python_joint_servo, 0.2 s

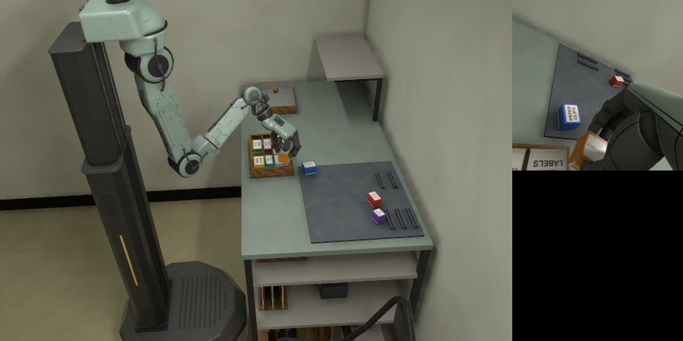R joints -34 3 120 -34 -101 50, 500 159 129, 0 -1 -100, 87 -48 1, 39, tips 19 25 149, 31 82 151, 8 84 150, -14 51 68. Torso joints 716. Base. Camera 359 -1313 1178, 1 79 -61, 100 -5 -5
arm.servo_j([-0.593, 0.044, 2.094, -0.586, -1.769, 0.870])
arm.gripper.move(0.039)
arm.move_thumb(0.019, 0.025, 0.149)
arm.move_index(0.031, 0.082, 0.151)
arm.move_middle(0.008, 0.084, 0.150)
arm.move_ring(-0.014, 0.051, 0.068)
torso.move(0.716)
base.move(0.000, 0.000, 0.000)

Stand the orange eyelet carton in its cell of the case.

arm.servo_j([-0.710, -0.026, 2.170, -0.546, -1.735, 0.812])
arm.gripper.move(0.024)
arm.move_thumb(0.020, 0.034, 0.148)
arm.move_index(0.030, 0.076, 0.149)
arm.move_middle(0.008, 0.080, 0.149)
arm.move_ring(-0.014, 0.052, 0.067)
